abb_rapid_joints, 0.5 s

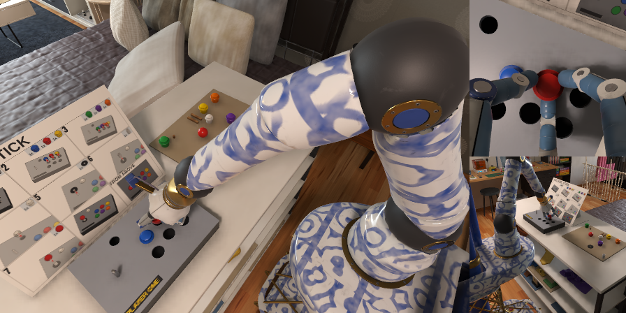R joints -42 27 -14 119 21 6 109, 518 240 901, 45 18 -87, -9 -97 -24, 26, tips 0 -20 146, 18 11 146, -18 11 146. Torso joints 524. Base. Camera 205 365 1505, 36 -50 -79, -80 -60 3
MoveAbsJ [-41.7,27.5,-14.2,119.1,20.9,5.8,109.2], vmax, fine, tool0;
g_MoveTo 26.0;
Set_thumb [0.0,-20.4,146.4];
Set_index [18.3,10.8,146.4];
Set_middle [-18.3,11.0,146.2];
Set_torso [524.3];
Set_base [0.0,0.0,0.0];

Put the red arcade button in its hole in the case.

MoveAbsJ [-35.6,28.1,-8.0,120.0,21.6,2.5,107.0], vmax, fine, tool0;
g_MoveTo 11.1;
Set_thumb [0.0,-16.3,145.3];
Set_index [13.4,8.3,144.3];
Set_middle [-13.5,8.6,144.1];
Set_base [0.1,0.1,0.0];
